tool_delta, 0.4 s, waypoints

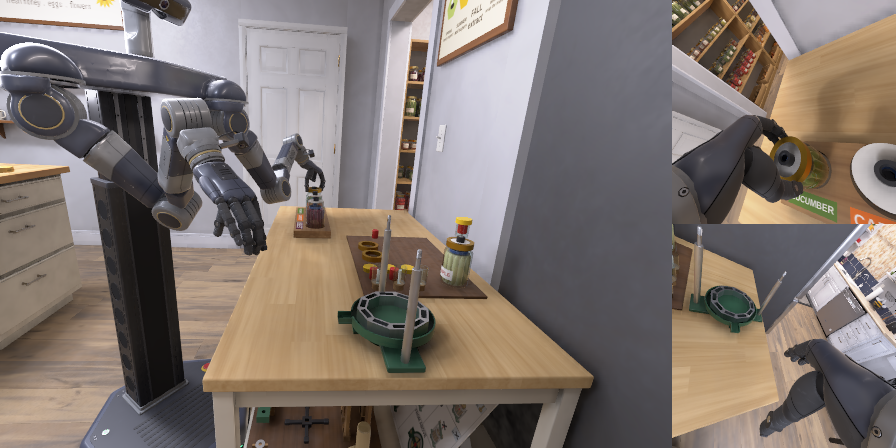R -171 197 551, 0 100 0, 82 0 -57, 96, tips 15 -12 123, 21 106 124, 4 106 125, -13 107 122, -28 104 102. L -89 263 1475, 0 100 0, -76 0 -65, 64, tips 15 -6 125, 24 -85 125, 6 -84 125, -10 -43 56, -22 -42 51. Base. Camera 406, 1 28 96, 100 -5 0

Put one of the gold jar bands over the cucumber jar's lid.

R500500500 L501500504500500597485t503458491i498523497m500521495r500501500l501500500 B500500500
